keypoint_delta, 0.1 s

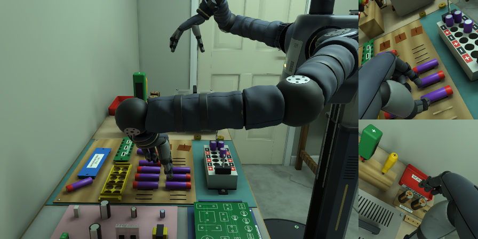R 34 144 1182, 0 100 0, -100 0 6, 96, tips 15 -12 123, 21 106 124, 4 106 125, -13 107 122, -28 104 102. L -22 376 641, 28 96 1, 3 1 -100, 12, tips 16 -28 125, 15 -66 125, 6 -43 74, -10 -41 65, -22 -39 60. Base. Camera 430, 0 35 94, 100 -1 0

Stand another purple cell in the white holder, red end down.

R500499500 L497509498498500501499501492t500500500i500500500m500500500r500500500l500500500 B500500500
